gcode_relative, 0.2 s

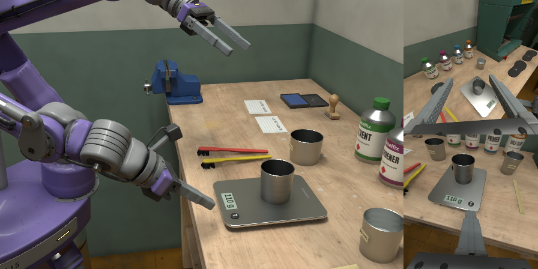R 424 135 66, 43 62 -65, 82 -57 0, 0. L 356 335 324, 87 5 -49, 10 -99 9, 80. Camera 802 -401 531, -53 73 -44, 81 59 0

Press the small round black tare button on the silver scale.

T1 G91 G1 X0.0 Y0.3 Z-0.4 A0.0 B0.0 C0.0 S1.4
